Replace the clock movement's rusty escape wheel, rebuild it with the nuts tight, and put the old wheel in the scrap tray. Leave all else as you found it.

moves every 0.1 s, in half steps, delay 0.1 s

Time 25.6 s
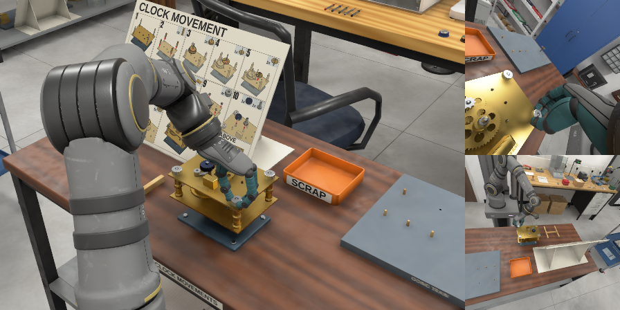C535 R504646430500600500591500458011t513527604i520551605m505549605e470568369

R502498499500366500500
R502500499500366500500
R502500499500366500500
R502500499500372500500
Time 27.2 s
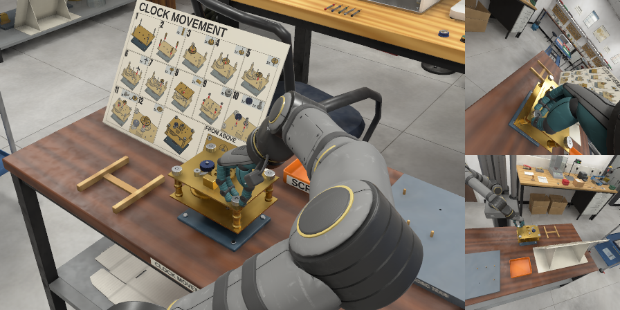C535 R504645430500600500424500564011t512527604i520550605m505550605e528583337

R502502499500366500500
R502502499499366498500
R502500499499386498500
R502500499499426498500
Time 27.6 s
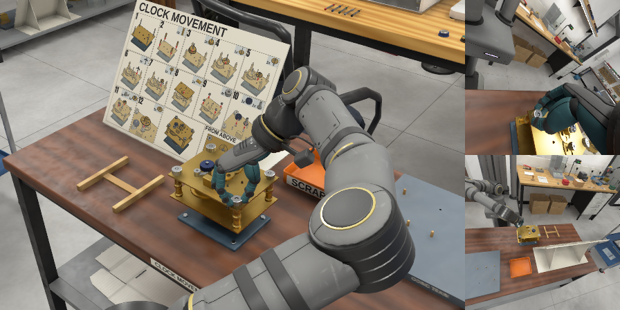C535 R504646430499600501400500492010t512527604i520550605m505550605e535597355

Rt500507498i499498499m500497499
R502500499499490498500t500501500i500499500m499500500
R502500499499518498500t500499500i500501500m500501500
R503498501499562498500t500499500i500502500m500502500
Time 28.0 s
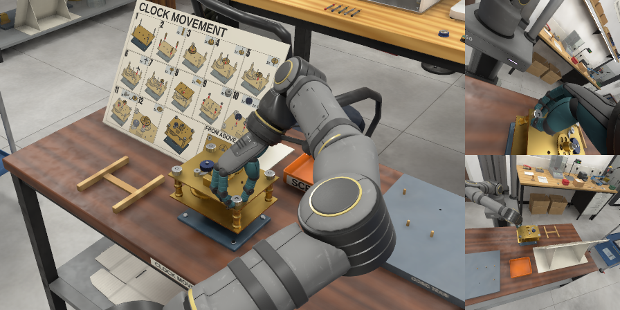C535 R504646430499600500405499469012t512525604i520551605m505549605e533601363

R504496499499602498500t500499500i500503500m500503500
R506496498499626498500t500498500i500503500m500504500
R505496496502634499500t501498500
R503494497502636499500t501498500
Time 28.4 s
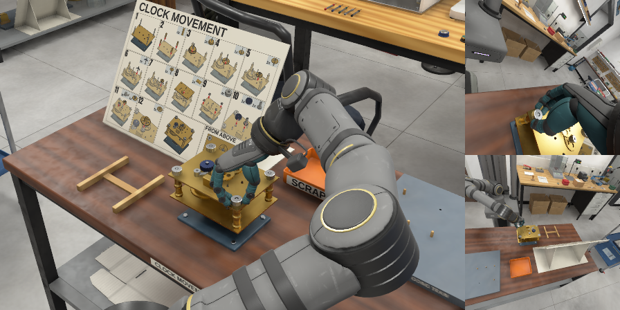C535 R504646430500600499406501533018t511523604i520554605m505553605e534593347

R503494497502638499500t501499500m500502500e423390405
R504496499503638501500i500501500
R504496499502636499500m500502501
R504496499502636499500i500502501
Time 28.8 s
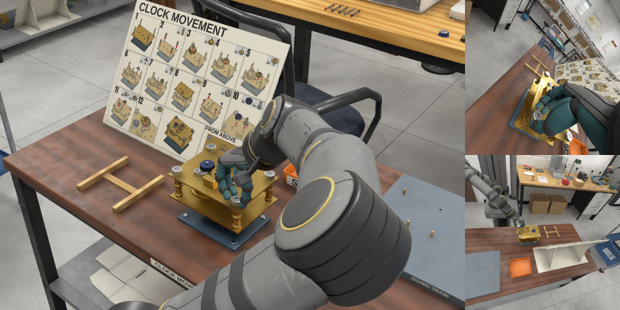C535 R504645430500600500449500586020t512522604i520555605m505555605e525579335

R503500497502630499500e295400515
R501506497500616500500e324438527
R501512497499602503500
R500510500499598503500
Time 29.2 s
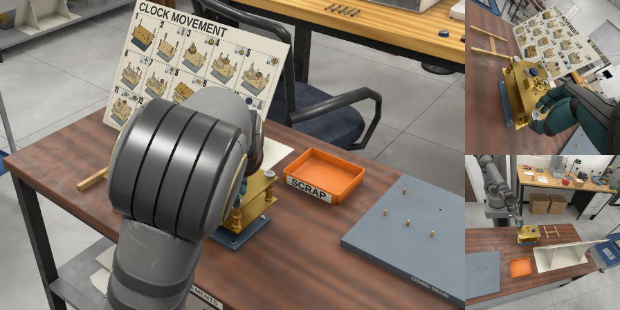C535 R504644430501600500520500598022t512522604i520557606m505556605e493561335

R500506500500604500500
R503500501502614499500m501500500
R503498503503624497500
R503496503503630497500
